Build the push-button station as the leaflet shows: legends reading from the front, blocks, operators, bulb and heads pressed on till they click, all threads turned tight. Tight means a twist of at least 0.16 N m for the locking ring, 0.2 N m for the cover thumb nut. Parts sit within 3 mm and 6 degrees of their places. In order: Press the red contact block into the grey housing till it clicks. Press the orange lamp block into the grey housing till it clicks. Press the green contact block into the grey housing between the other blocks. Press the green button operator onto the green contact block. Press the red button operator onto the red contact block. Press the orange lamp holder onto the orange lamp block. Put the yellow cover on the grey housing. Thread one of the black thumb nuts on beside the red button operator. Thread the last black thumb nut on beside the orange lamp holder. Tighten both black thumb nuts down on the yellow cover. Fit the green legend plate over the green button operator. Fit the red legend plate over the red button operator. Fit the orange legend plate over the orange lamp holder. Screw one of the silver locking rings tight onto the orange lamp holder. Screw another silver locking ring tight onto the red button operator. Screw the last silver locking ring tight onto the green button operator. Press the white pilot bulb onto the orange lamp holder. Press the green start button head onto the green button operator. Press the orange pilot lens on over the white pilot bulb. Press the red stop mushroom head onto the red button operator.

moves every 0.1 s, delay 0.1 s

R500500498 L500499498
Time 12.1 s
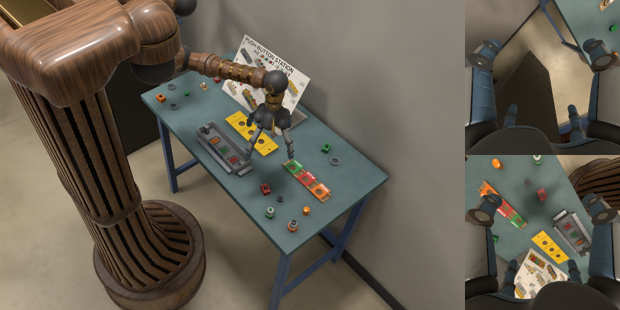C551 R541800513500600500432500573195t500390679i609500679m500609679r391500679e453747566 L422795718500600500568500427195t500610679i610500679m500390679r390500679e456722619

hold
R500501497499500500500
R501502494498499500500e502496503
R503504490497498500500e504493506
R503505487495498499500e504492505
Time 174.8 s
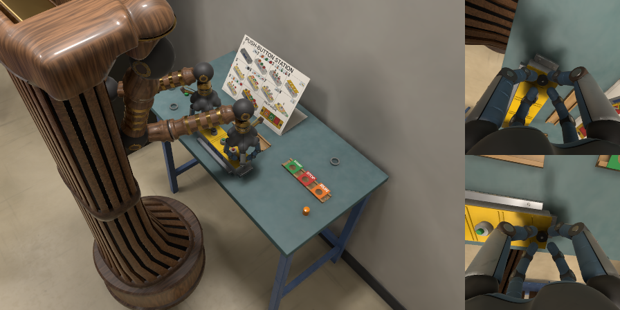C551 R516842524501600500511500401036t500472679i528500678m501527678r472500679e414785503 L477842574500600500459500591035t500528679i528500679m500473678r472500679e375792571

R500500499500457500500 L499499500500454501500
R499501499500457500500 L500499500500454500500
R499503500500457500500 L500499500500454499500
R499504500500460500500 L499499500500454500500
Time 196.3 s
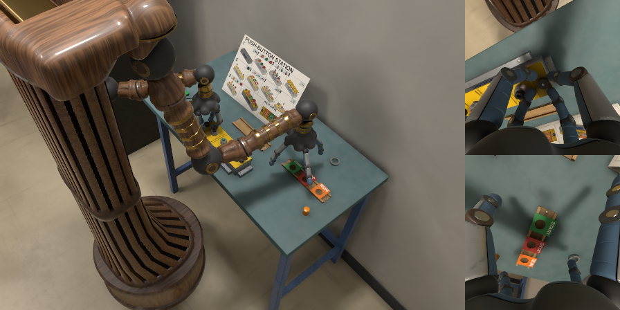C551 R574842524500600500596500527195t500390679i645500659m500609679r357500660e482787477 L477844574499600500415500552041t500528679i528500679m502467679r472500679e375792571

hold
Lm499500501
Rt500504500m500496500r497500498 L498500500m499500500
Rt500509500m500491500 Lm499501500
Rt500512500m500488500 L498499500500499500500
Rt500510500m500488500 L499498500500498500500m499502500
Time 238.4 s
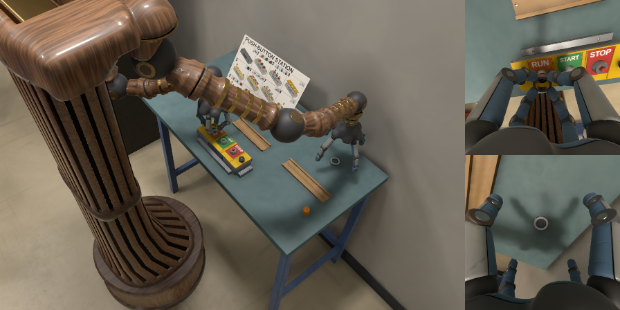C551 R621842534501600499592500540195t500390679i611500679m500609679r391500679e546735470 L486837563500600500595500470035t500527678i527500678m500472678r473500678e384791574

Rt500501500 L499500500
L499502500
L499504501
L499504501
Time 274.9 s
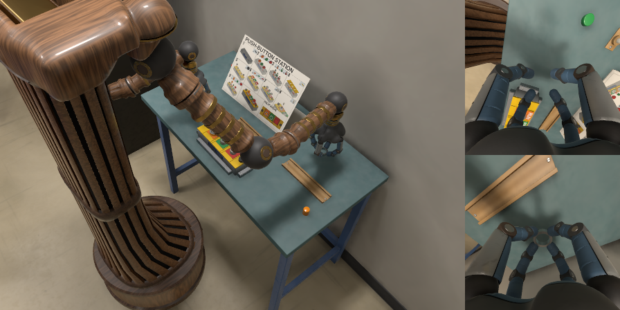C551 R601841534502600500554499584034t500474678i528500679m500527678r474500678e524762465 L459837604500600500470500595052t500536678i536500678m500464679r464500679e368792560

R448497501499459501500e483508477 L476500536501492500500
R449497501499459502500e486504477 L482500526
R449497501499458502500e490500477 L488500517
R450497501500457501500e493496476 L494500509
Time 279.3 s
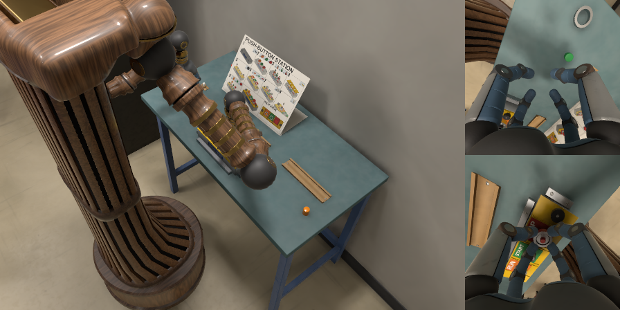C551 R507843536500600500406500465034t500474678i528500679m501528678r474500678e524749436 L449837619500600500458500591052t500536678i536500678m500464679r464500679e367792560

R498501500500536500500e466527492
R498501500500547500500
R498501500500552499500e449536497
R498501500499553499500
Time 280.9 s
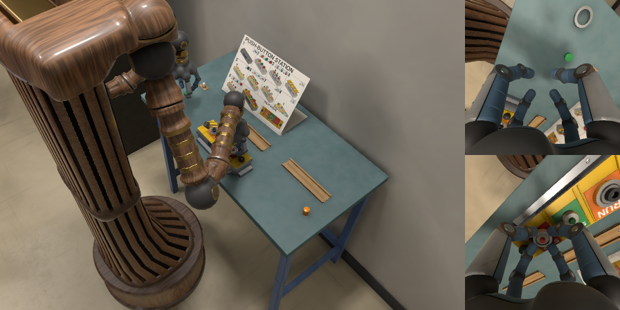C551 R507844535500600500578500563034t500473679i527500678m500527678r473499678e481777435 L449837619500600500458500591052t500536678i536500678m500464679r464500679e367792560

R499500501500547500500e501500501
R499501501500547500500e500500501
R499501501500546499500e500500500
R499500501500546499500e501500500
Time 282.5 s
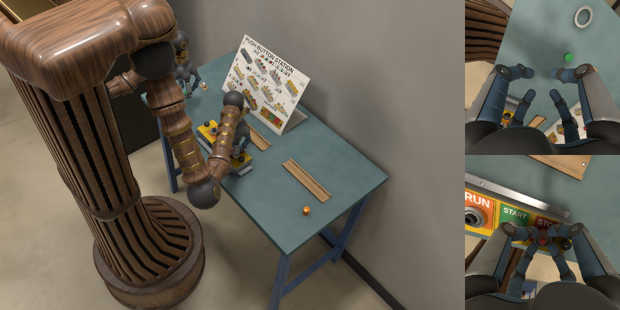C551 R507844536500600500522500402034t500474678i527500678m500528678r473500678e482776435 L449837620500600500458500591052t500536678i536500678m500464679r464500679e367792560

R499499500500498500500t500499500i501500500m500501500r499500500e514493497 L479504531
R500497500500496500500t500498500i501500500m500501500r498500500e513494498 L475505539
R499494500500490500500t500498500i502500500m500502500r498500500e508496499 L472506542
R499492500500482500500t500498500i502500500m500502500r498500500e511494498 L471506542
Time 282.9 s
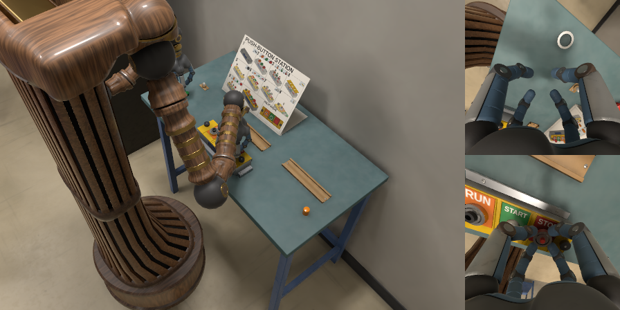C551 R507843536500600500527499404038t500472679i528501678m500530679r470500679e488773434 L440839635500600500458500591055t500538678i538500678m500463679r462500679e368792562

R498494500500467500500t500494500i506500500m500506500r494500500 L474505537
R499498500500454500500t500493500i506500500 L478503531
R500500499501448500500 L484503522
R500500499501447501500 L490502515
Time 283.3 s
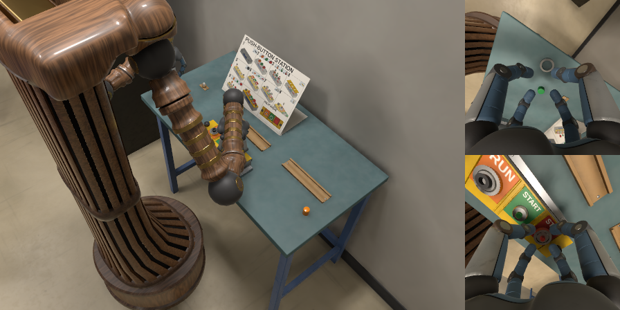C551 R507841536501600500575499434049t500465679i534501678m500535678r466500679e500766433 L429841650500600500458500591056t500538678i538500678m500462679r462500679e369792567

R499499499500447501500i502499500m500501500r499500500 L495500507
R498499499500447500500
R498499500500447501500e550458516
R499499500500447501500
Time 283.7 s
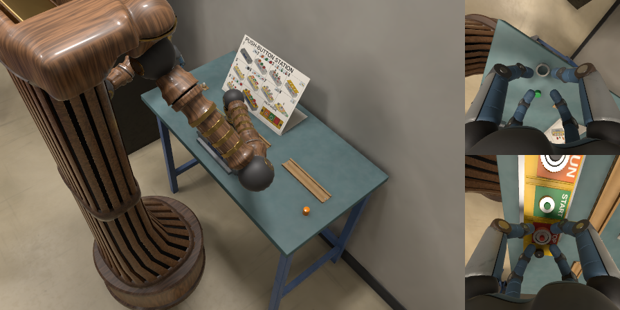C551 R507842536501600500599499511052t500464679i536500679m500536679r464500679e522750435 L428842653500600500458500591056t500538678i538500678m500462679r462500679e369792569

R499499500501447501500
R499499500501447501500e540457528
R499499499500447501500 L498500500
R499498500500448500500
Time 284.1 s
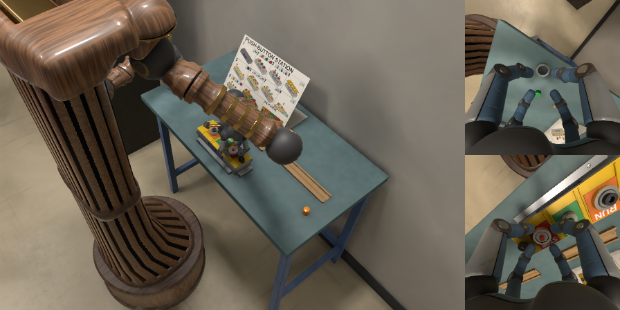C551 R507842536500600501559499581052t500464679i536500679m500536679r464500679e542731446 L428842653500600500458500591056t500538678i538500678m500462679r462500679e369792569

R498498500500448500500e529457542
R498499500500447501500
R499499500500447501500
R499499500499448500500
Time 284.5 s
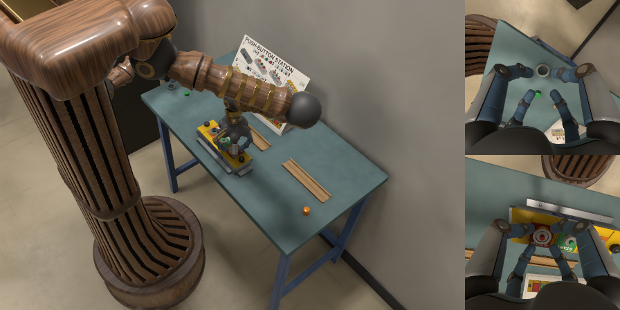C551 R507841536500600501481499598052t500464679i536500679m500536679r464500679e555713464 L428842653500600500458500591056t500538678i538500678m500462679r462500679e369792569

R499499500499450500500
R499499500500453501500e505479531
R499499500500454501500e501493511
R498499498500454500500e500499503
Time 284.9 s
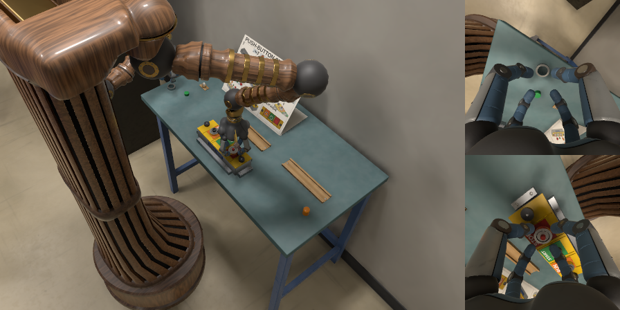C551 R507841536499600500418500557052t500464679i536500679m500536679r464500679e560699482 L428842653500600500458500591056t500538678i538500678m500462679r462500679e369792568

R499499499500454500500e500500501
R499499500500454500500e500501500
R499500500500454500500e500501501
R499500500500454500500e500500502
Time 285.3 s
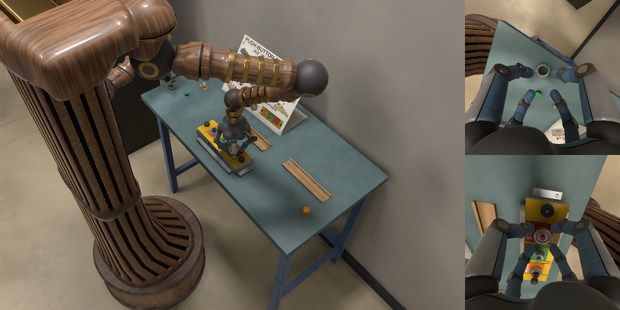C551 R507841536499600499401499489052t500464679i536500679m500536679r464500679e560699482 L427842653500600500458500591056t500538678i538500678m500462679r462500679e369792568

R499499500500454500500e500500501
R499499500501454499500e500500501
R498499500501454500500e500500500
R498500499500454500500e500501499
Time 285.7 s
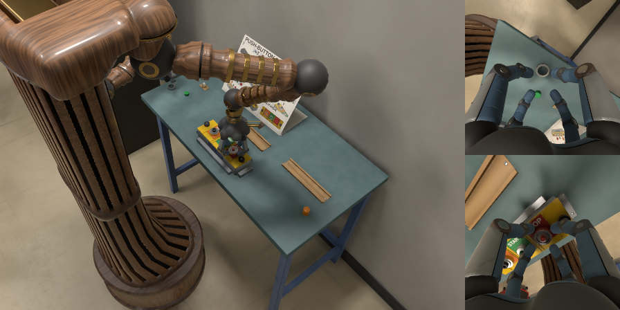C551 R507841536500600500433500426052t500464679i536500679m500536679r464500679e560699483 L428842653500600500458500591056t500538678i538500678m500462679r462500679e369792568

R499502499500454500500e499505498
R499504500500457500500e499506498
R499505500500465500500e499506498
R499504500500474500500e499506497
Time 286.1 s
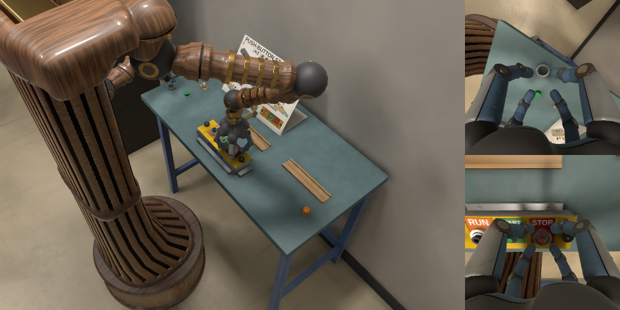C551 R507843536500600500494500400052t500464679i536500679m500536679r464500679e559700482 L428842653500600500458500591056t500538678i538500678m500462679r462500679e369793568

R498502500500487499500
R498500500
R498499500500500500500
R499499500
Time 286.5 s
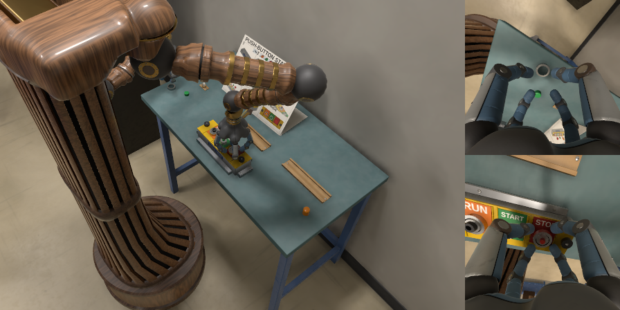C551 R507844536501600500511499401052t500464679i536500679m500536679r464500679e559702482 L428842653500600500458500591056t500538678i538500678m500462679r462500679e369793568

hold
Rt500503500i497500500m500497500r503500500
R499499499500501500500t500504500i496500500m500496500r505500500e499504493
R499500499500502500500t500504500i496500500m500496500e498509486
R499500499500502500500t500504500i496500500m500496500r505500500e497510486
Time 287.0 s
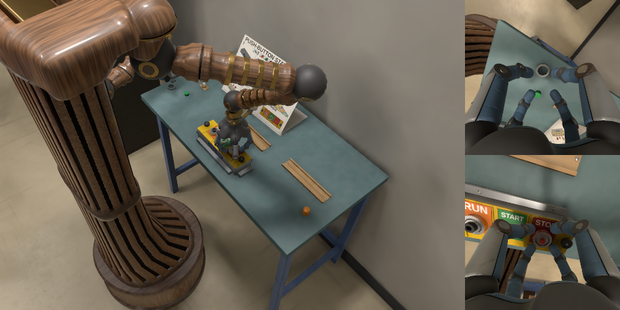C551 R507844536500600499511499401048t500466679i535500679m500534679r466500679e559703480 L428842653500600500458500591056t500538678i538500678m500462679r462500679e369792568

R499499499500504500500t500504500i496500500m500496500r505500500e497509487
R499499500500511499500t500504500i496500500m500496500r505500500e496512486
R498500500500520499500t500502500i495500500m500495500r500500499
R499500500500534500500t500499500i495500500m500495500r500500499
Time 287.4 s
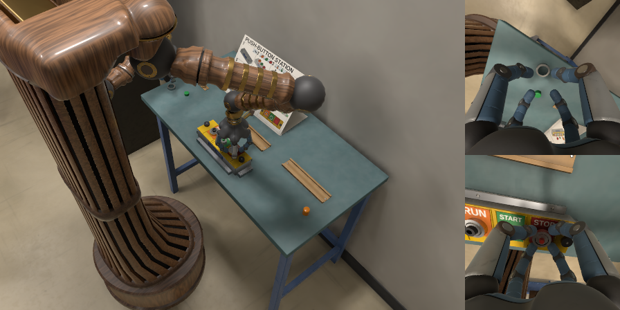C551 R507844536500600499502499400039t500471679i530500679m500530679r470500679e557708473 L427842653500600500458500591056t500538678i538500678m500462679r462500679e369792568

R499500500501546500500i495500500m500501500e482534459
R499500500501550499500t500502499i498501499m500497498r503500499
R498499500500550499500t500507498i493501496m499491496r509500497e473541461
R498499501500550500500t500510496i488501493m499485493r515499494
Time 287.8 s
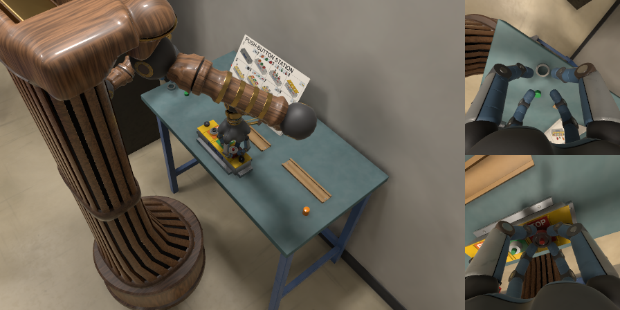C551 R507844535500600500441500419039t500470679i527499679m501529679r469501679e550721457 L428842653500600500458500591056t500538678i538500678m500462679r462500679e369792568

R498500501500550499500t500510496i486501493m499484493r516499493e466541469
R498499501499550499500
R498499501500550500500e461540476
R498499501500549499500
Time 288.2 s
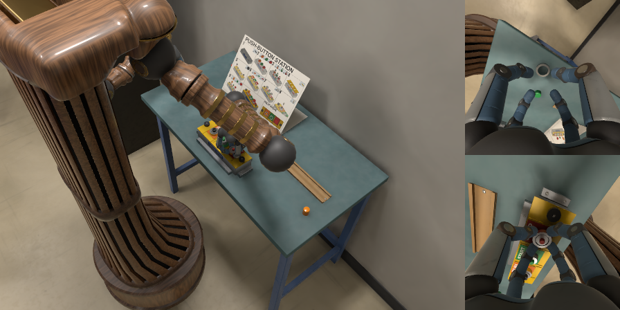C551 R507844535499600499401499484035t500473678i526499678m501527679r471501679e535739442 L428842653500600500458500591056t500538678i538500678m500462679r462500679e369792569

R498499500500548499500e457538484
R499499501500545500500e464529490
R499499501499543500500
R499499501499545499500
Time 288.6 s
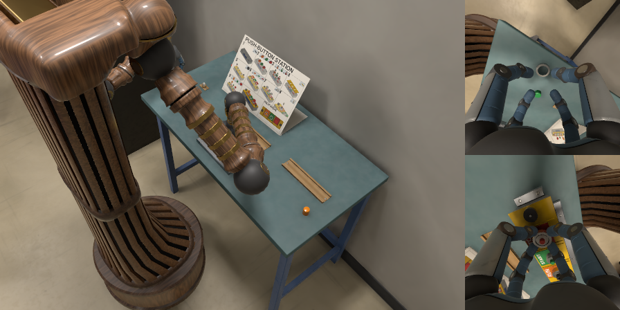C551 R507844535499600500416499555035t500473678i526499678m501527679r471501678e518754434 L427842653500600500458500591056t500538678i538500678m500462679r462500679e369793569

R499499500500548499500
R499499500500549499500e452531500
R499499500499550500500
R499499500499550500500e453528508
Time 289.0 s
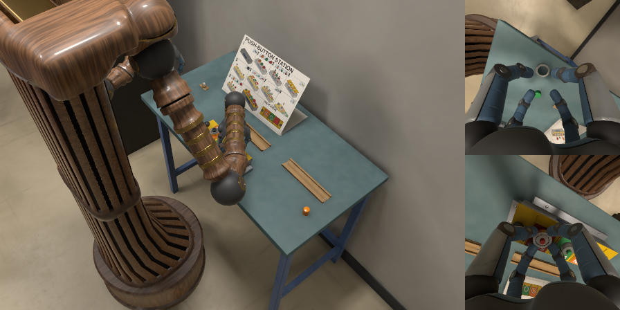C551 R507844535499600500475499597035t500473678i526499678m502527679r472501678e499767432 L428842653500600500458500591056t500538678i538500678m500462679r462500679e369792569

R499499500500549499500
R499499500500548499500e474514508
R499499500499547500500e492505505
R499499500499545500500e500501503
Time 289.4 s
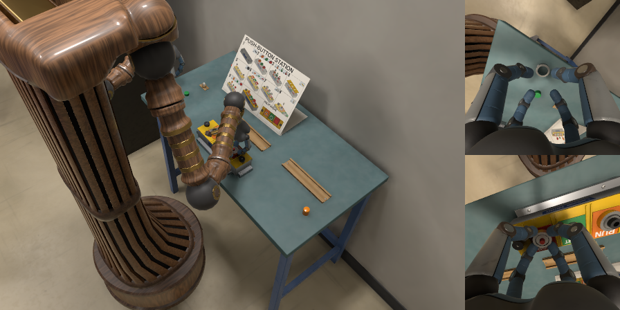C551 R507844536500600501549499587035t500473679i526499678m502527679r472501678e481776434 L427842653500600500458500591056t500538678i538500678m500462679r462500679e369793569

R499499500500545500500e501500501
R499499500500546500500e501500500
R499499499500545500500e501500500
R499499499500545500500e501500500
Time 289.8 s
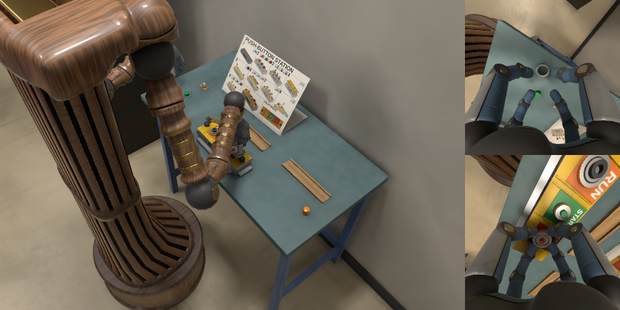C551 R507844536500600500594500534035t500473679i526499678m501527679r472501678e481777435 L428842653500600500458500591056t500538678i538500678m500462679r462500679e369792569

R499499499500546500500e500500500
R499499499500546500500e500500501
R499499499500545500500e501500501
R498499499500545500500e501500501
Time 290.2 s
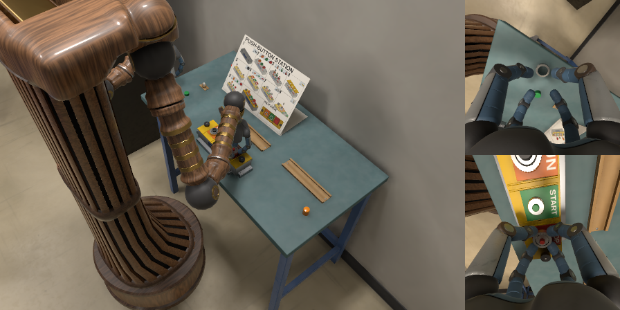C551 R507844536500600500593500464035t500473679i526499678m501527679r472501678e481777435 L427842653500600500458500591056t500538678i538500678m500462679r462500679e369792569

R498499500500545499500e500500501
R499499500500545499500t500510495i488501494e500500502
R499499500500541500500e503499501
R498499500500533500500e507498500
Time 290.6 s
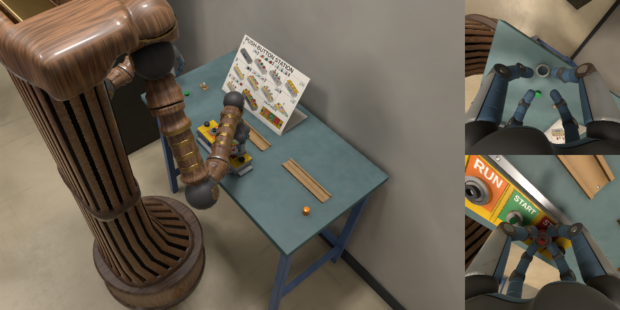C551 R507844536501600500548500412035t500473679i526499678m501527679r472501678e481776435 L428842653500600500458500591056t500538678i538500678m500462679r462500679e369792569

R498499500500520500500e507498499
R499499500500508500500
hold
hold
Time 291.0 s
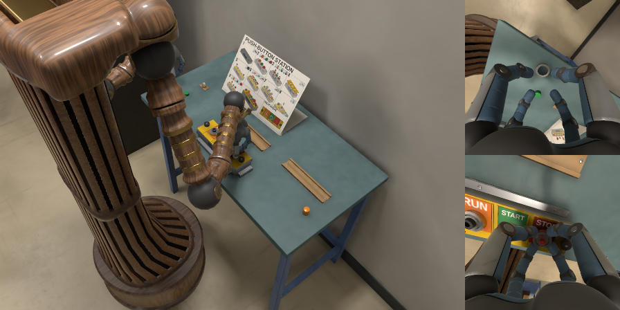C551 R507844536500600500517500401035t500473678i526499678m501527679r472501678e483776435 L428842653500600500458500591056t500538678i538500678m500462679r462500679e369792569

Rt500507497i492501496m499489495r510499496e506497499
R499498500500499500500t500502499i497500499m500497499r503500499e511494498
R499497500500497500500t500499500i501500500m500501500r499500500e509496498
R499496500501496500500t500499500i501500500m500501500r499500500
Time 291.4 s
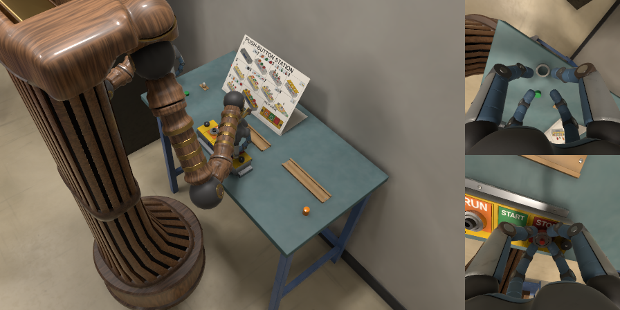C551 R507844536500600499517499402036t500473679i527499678m501528679r471501679e485774434 L427842653500600500458500591056t500538678i538500678m500462679r462500679e369792569

R498493500501491500500t500498500i502500500m500502500r499500500
R498491500500482500500t500498499i503500499m500502499r498500499
R499494500500467500500t500494500i507500500m500507500r494500500
R500498500500453500500t500494500i507500500m499506500
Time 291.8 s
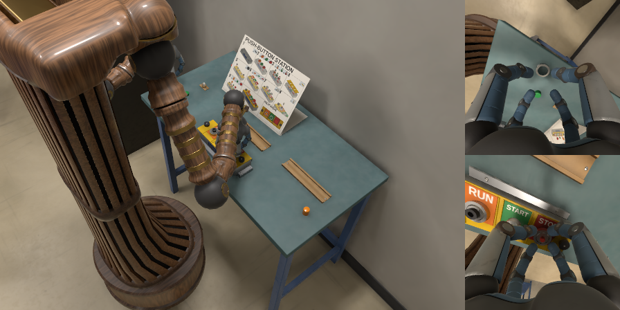C551 R507842536500600500533500406040t500470679i528499678m501530679r469501679e490772433 L427842653500600500458500591056t500538678i538500678m500462679r462500679e369792569

R500500499500447500500r496499500
R499500499500446500500i503501501
R498499499500446501500e553461506
R498499499501447501500t500499500
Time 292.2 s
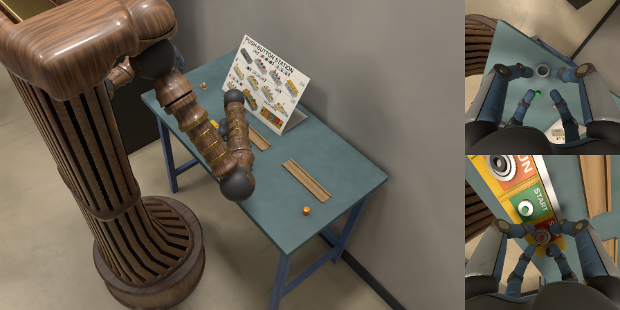C551 R507842536501600500590499456052t500464679i535500678m500536679r464500679e511759433 L428842653500600500458500591056t500538678i538500678m500462679r462500679e369792569

R499499500501447501500
R499499500500447501500e547457521
R499499499500447500500
R499499500500447500500
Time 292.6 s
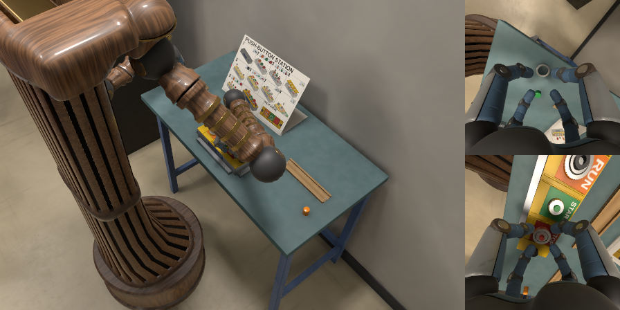C551 R507841536500600500593500537053t500464679i536500679m500536679r464500679e533740440 L428842653500600500458500591056t500538678i538500678m500462679r462500679e369792569

R498499500500447501500e538455534
R499499500500446501500
R499499499500446501500
R499499499500447501500
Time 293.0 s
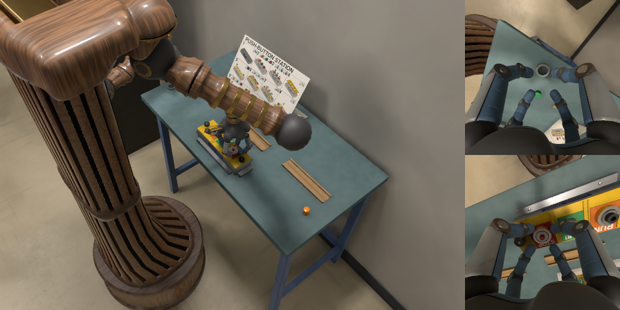C551 R507842536500600500535500594053t500464679i536500679m500536679r464500679e550721455 L428842653500600500458500591056t500538678i538500678m500462679r462500679e369792569

R499498500500447501500e521457549
R499498500500447500500
R499499500500450500500e510468546
R498499500499453500500e505482527
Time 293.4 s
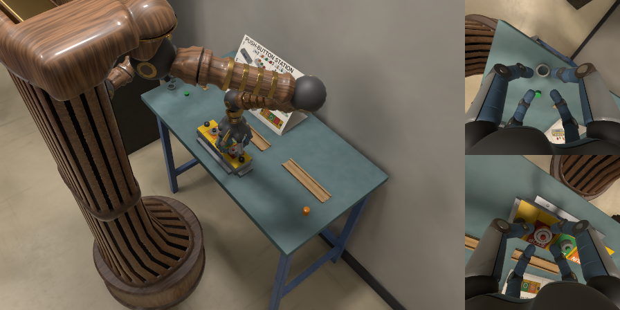C551 R507841536500600501454499589053t500464679i536500679m500536679r464500679e558703475 L428842653500600500458500591056t500538678i538500678m500462679r462500679e369792569

R499499499499454500500e501495510
R499499499500454500500e500499503
R499499499500454500500e500500501
R499499500500453500500e500500501
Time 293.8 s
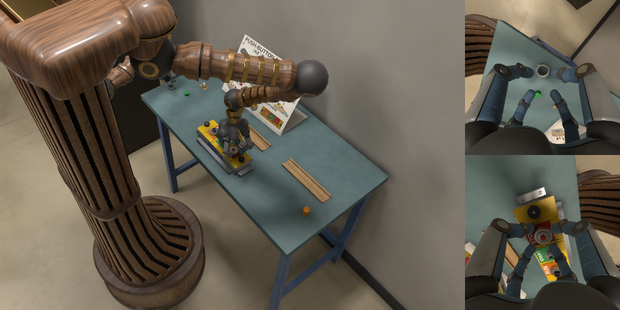C551 R507841536500600500406500535053t500464679i536500679m500536679r464500679e560699482 L427842653500600500458500591056t500538678i538500678m500462679r462500679e369792568

R499500500500453500500e500500502
R499500500500454500500e500500502
R498499500500454500500e500501500
R498499500500454500500e500501500
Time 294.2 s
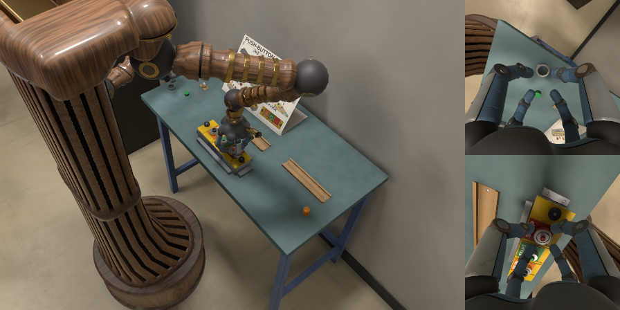C551 R507841536500600500407499464053t500464679i536500679m500536679r464500679e560699483 L428842653500600500458500591056t500538678i538500678m500462679r462500679e369792568

R499499500500454500500e500500501
R499500500500454500500e500501500
R499503500501454500500e499505498
R499504500501457500500e499506496
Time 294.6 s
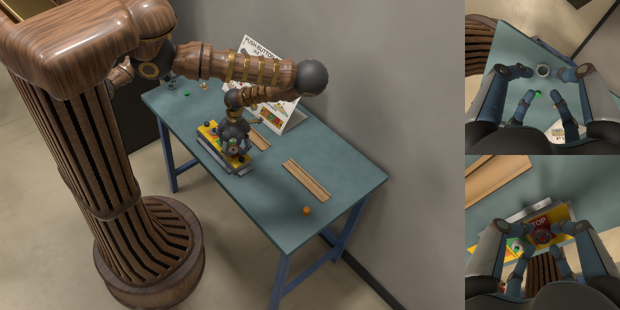C551 R507841536500600499454499411053t500464679i536500679m500536679r464500679e560699483 L428842653500600500458500591056t500538678i538500678m500462679r462500679e369792568

R499504499500464499500e499506498
R498504499500473499500e499506498
R498502500500486500500e499505498
hold
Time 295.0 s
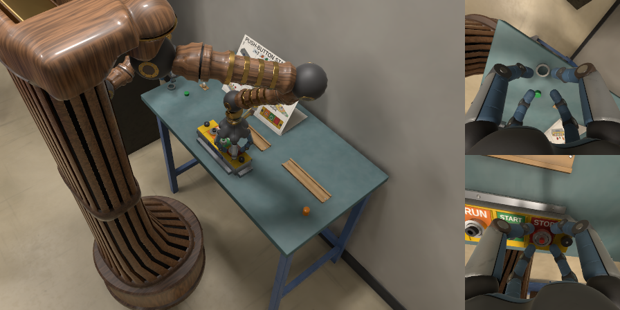C551 R507844535500600500508500400053t500464679i536500679m500536679r464500679e559702481 L428842653500600500458500591056t500538678i538500678m500462679r462500679e369792568

hold
Ri499500499m500499499
Rt500504500i494500499m500494499r504500500e499504496
R498500500500501500500i495500500m500495500e498508490
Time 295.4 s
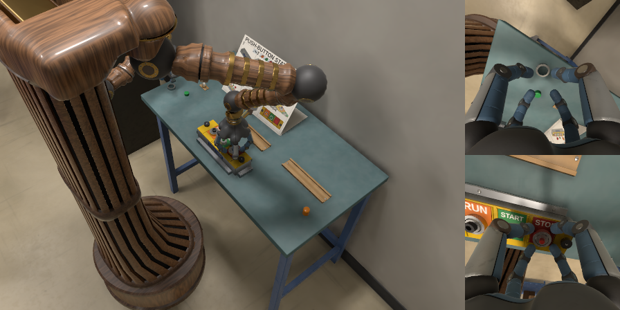C551 R507844536500600500511500401052t500464679i535500679m500535679r464500679e559702481 L428842653500600500458500591056t500538678i538500678m500462679r462500679e369793568

R498500499500503500500t500504500i496500500r504500500e497510488
R499500499500504500500t500504500i496500500m500496500r505500500e497510486
R499499500500509500500t500504500i495500500m500495500r505500500
R498499500500517500500t500504500m500495500r505500500
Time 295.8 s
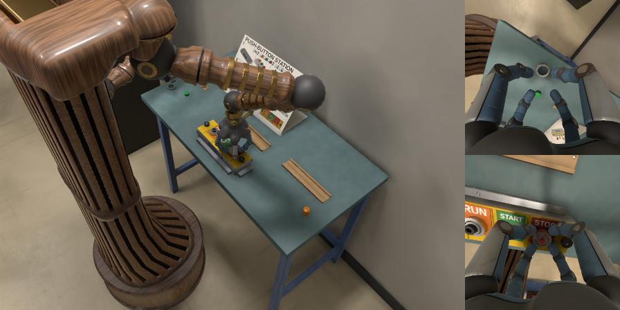C551 R507844535500600500506500400041t500469679i530500679m500530679r469500679e558706475 L427842653500600500458500591056t500538678i538500678m500462679r462500679e369793568

R498500500500532499500t500504500i495500500m499500500r499500500
R499500501500544499500t500499500i499500499m500498499r501500499e482536460
R499499500500549500500t500503498i494500497m500493496r507500497
R498499499500550500500t500506497i489500494m499486494r513500495
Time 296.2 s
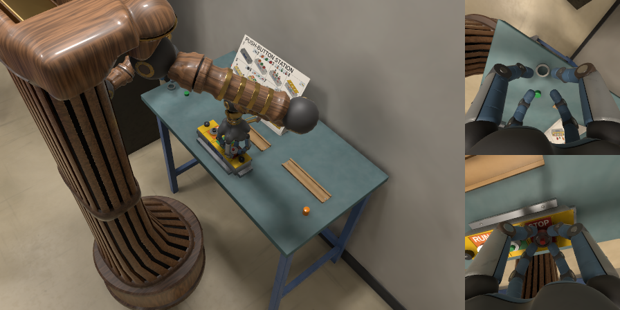C551 R507844536500600499454499411039t500471679i528500679m501530680r470500679e553716462 L428842653500600500458500591056t500538678i538500678m500462679r462500679e369792568

R498500500500550499500t500510496i485500493m499483492r517500493e470541464
R498499501500550499500t500509496i485501493
R498499501500550499500r515500493
R498499501500550499500e461540476
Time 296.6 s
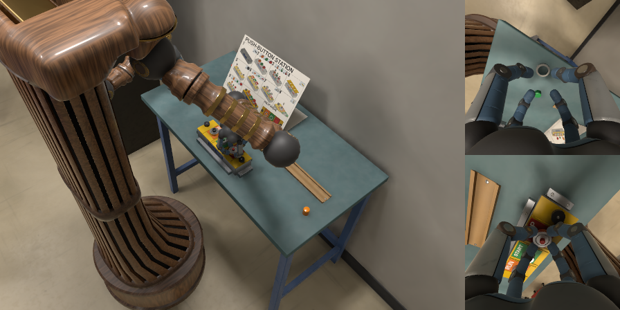C551 R507844535499600500405499470035t500473678i526499678m501528679r472500679e540734445 L428842653500600500458500591056t500538678i538500678m500462679r462500679e369792569

R499499501500550499500
R498499501500549500500e457539484
R498499501499546500500e463532490
R498499500499543499500
